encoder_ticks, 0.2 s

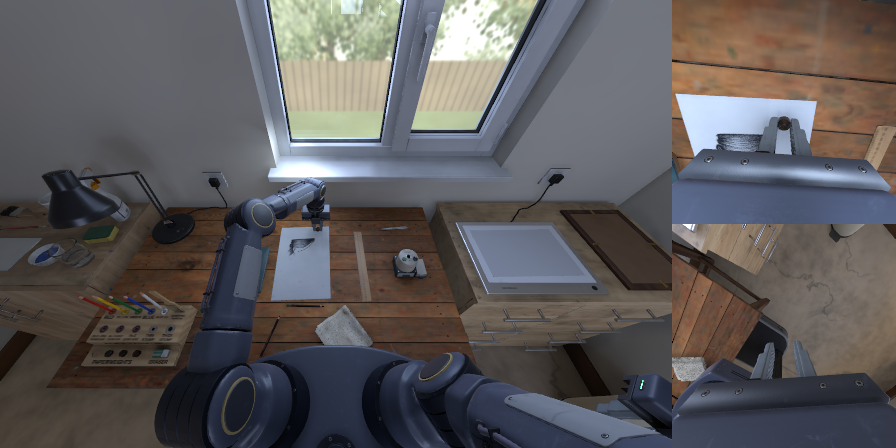R joints 53 -25 -30 120 -16 63 -28, 36 -472 284, 0 0 -100, -76 -64 0, 27. L joints -3 81 17 41 -41 67 26, 656 78 33, 0 0 -100, 1 -100 0, 17. Torso joints 522. Base. Head 0 50. Camera 50 -1 781, 64 0 -77, 0 -100 0
2650,1764,1706,3408,1863,2763,1730,27,2012,2971,2243,2513,1584,2809,2342,17,522,0,0,2048,2048,2616

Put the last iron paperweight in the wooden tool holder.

2650,1763,1707,3407,1863,2766,1730,27,2040,2876,2261,2647,1566,2791,2376,0,521,0,0,2048,2047,2616
